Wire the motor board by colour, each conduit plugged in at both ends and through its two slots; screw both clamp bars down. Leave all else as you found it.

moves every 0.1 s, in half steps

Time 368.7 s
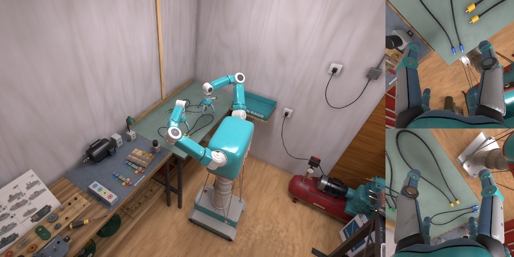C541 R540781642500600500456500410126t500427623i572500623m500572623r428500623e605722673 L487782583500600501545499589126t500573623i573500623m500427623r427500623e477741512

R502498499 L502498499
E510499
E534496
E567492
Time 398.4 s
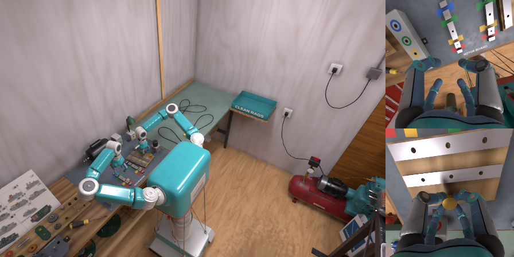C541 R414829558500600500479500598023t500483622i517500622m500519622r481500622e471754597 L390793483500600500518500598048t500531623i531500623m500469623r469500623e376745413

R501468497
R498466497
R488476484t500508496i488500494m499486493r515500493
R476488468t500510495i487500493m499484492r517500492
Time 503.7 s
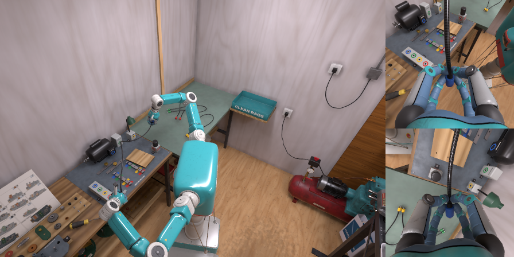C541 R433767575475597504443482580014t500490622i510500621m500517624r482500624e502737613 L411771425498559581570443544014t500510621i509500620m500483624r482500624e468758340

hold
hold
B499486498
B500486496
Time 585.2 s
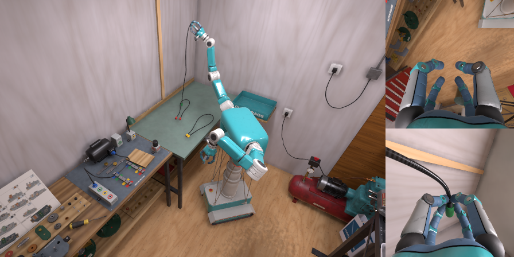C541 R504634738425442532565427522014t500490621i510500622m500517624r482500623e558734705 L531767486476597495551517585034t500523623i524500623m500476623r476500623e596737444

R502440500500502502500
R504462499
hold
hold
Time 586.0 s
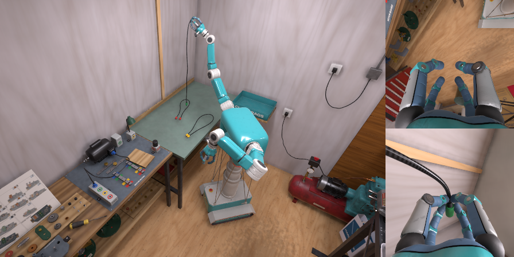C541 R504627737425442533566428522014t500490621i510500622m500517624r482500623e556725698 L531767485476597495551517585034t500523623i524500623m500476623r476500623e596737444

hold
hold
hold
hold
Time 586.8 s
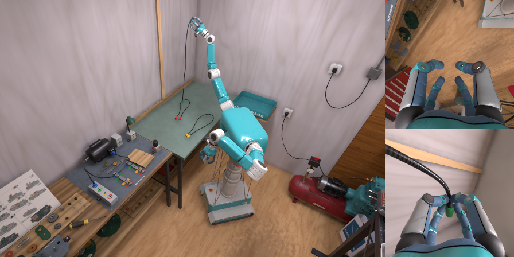C541 R504627737425442533566428522014t500490621i510500622m500517624r482500623e556725698 L531767485476597495551517585034t500523623i524500623m500476623r476500623e596737444

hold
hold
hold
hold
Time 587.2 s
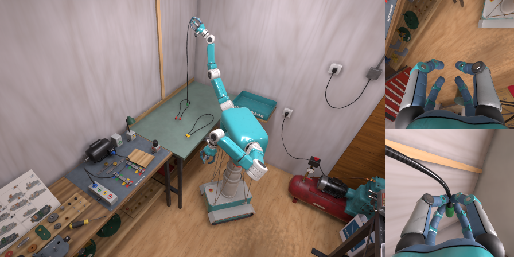C541 R504627737425442533566428522014t500490621i510500622m500517624r482500623e556725698 L531767485476597495551517585034t500523623i524500623m500476623r476500623e596737444

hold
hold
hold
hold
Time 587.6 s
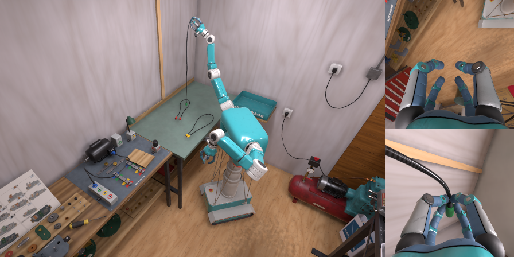C541 R504627737425442533566428522014t500490621i510500622m500517624r482500623e556725698 L531767485476597495551517585034t500523623i524500623m500476623r476500623e596737444

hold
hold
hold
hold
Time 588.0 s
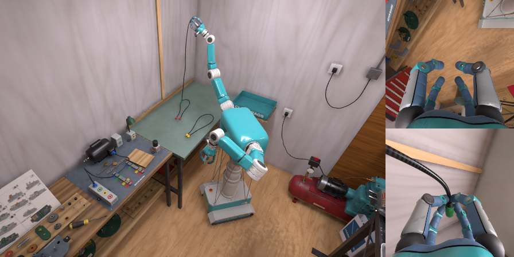C541 R504627737425442533566428522014t500490621i510500622m500517624r482500623e556725698 L531767485476597495551517585034t500523623i524500623m500476623r476500623e596737444

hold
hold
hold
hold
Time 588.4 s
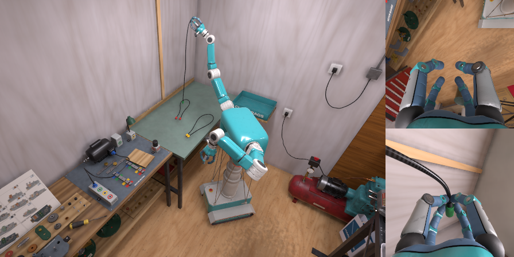C541 R504627737425442533566428522014t500490621i510500622m500517624r482500623e556725698 L531767485476597495551517585034t500523623i524500623m500476623r476500623e596737444

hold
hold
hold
Ri472500476
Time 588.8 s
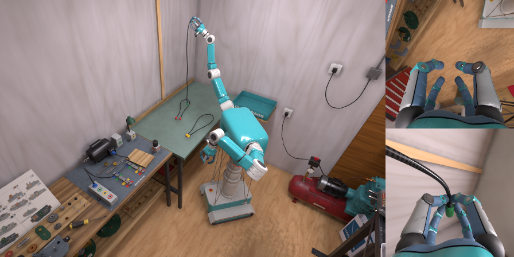C541 R504627737425442533566428522014t500490621i510500622m500517624r482500623e556725698 L531767485476597495551517585034t500523623i524500623m500476623r476500623e596737444

hold
hold
hold
hold
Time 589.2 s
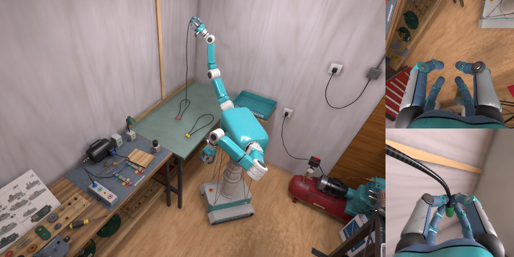C541 R504627737425442533566428522014t500490621i510500622m500517624r482500623e556725698 L531767485476597495551517585034t500523623i524500623m500476623r476500623e596737444

hold
hold
hold
hold
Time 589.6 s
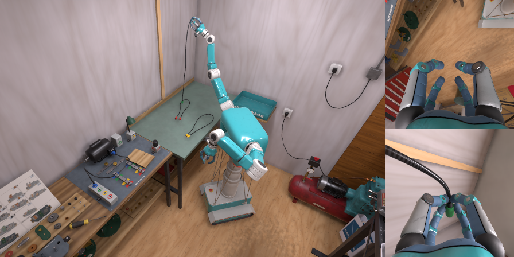C541 R504627737425442533566428522014t500490621i510500622m500517624r482500623e556725698 L531767485476597495551517585034t500523623i524500623m500476623r476500623e596737444

hold
hold
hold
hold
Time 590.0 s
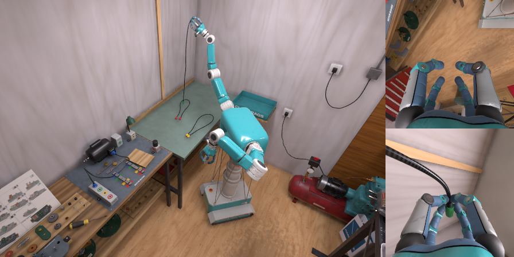C541 R504627737425442533566428522014t500490621i510500622m500517624r482500623e556725698 L531767485476597495551517585034t500523623i524500623m500476623r476500623e596737444

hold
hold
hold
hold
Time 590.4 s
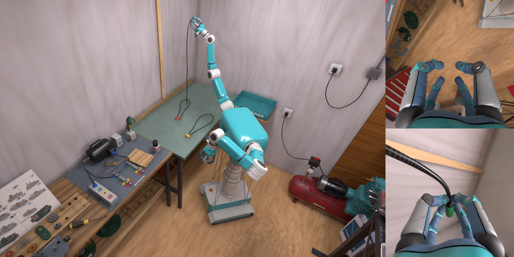C541 R504627737425442533566428522014t500490621i510500622m500517624r482500623e556725698 L531767485476597495551517585034t500523623i524500623m500476623r476500623e596737444

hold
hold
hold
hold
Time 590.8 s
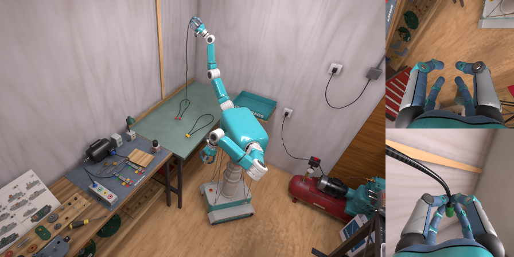C541 R504627737425442533566428522014t500490621i510500622m500517624r482500623e556725698 L531767485476597495551517585034t500523623i524500623m500476623r476500623e596737444

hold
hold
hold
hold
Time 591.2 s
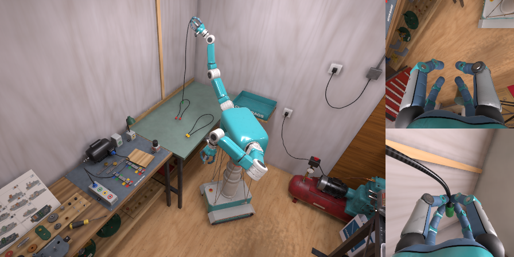C541 R504627737425442533566428522014t500490621i510500622m500517624r482500623e556725698 L531767485476597495551517585034t500523623i524500623m500476623r476500623e596737444

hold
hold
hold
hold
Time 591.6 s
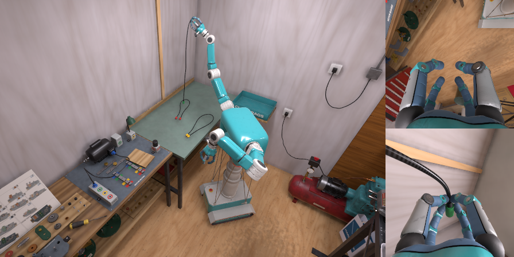C541 R504627737425442533566428522014t500490621i510500622m500517624r482500623e556725698 L531767485476597495551517585034t500523623i524500623m500476623r476500623e596737444

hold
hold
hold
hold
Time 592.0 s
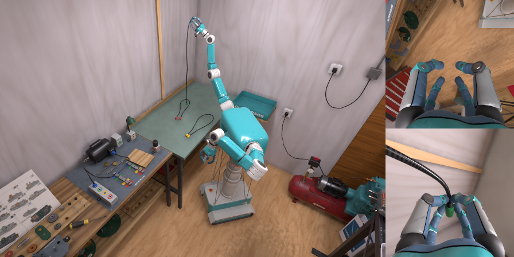C541 R504627737425442533566428522014t500490621i510500622m500517624r482500623e556725698 L531767485476597495551517585034t500523623i524500623m500476623r476500623e596737444

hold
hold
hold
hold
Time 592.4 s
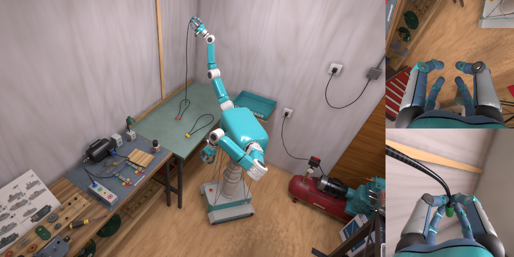C541 R504627737425442533566428522014t500490621i510500622m500517624r482500623e556725698 L531767485476597495551517585034t500523623i524500623m500476623r476500623e596737444

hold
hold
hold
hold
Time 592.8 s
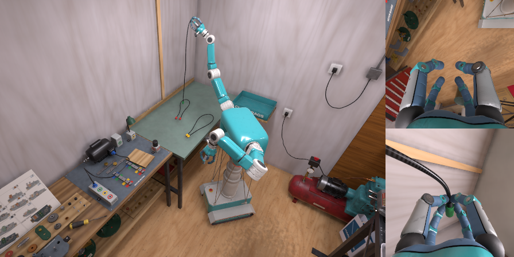C541 R504627737425442533566428522014t500490621i510500622m500517624r482500623e556725698 L531767485476597495551517585034t500523623i524500623m500476623r476500623e596737444

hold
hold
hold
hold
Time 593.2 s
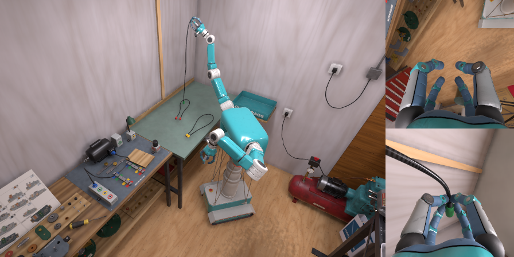C541 R504627737425442533566428522014t500490621i510500622m500517624r482500623e556725698 L531767485476597495551517585034t500523623i524500623m500476623r476500623e596737444

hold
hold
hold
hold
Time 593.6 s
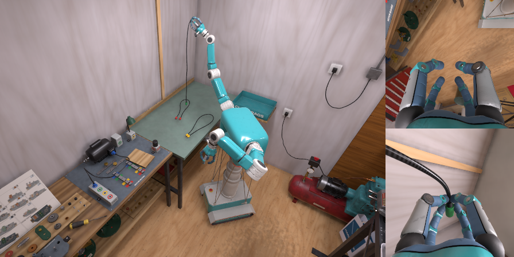C541 R504627737425442533566428522014t500490621i510500622m500517624r482500623e556725698 L531767485476597495551517585034t500523623i524500623m500476623r476500623e596737444

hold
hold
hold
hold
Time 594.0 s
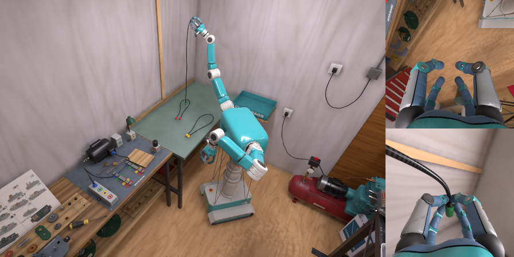C541 R504627737425442533566428522014t500490621i510500622m500517624r482500623e556725698 L531767485476597495551517585034t500523623i524500623m500476623r476500623e596737444

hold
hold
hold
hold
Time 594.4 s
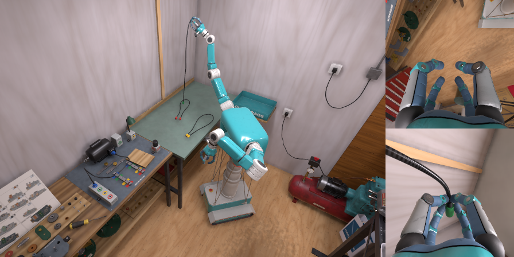C541 R504627737425442533566428522014t500490621i510500622m500517624r482500623e556725698 L531767485476597495551517585034t500523623i524500623m500476623r476500623e596737444

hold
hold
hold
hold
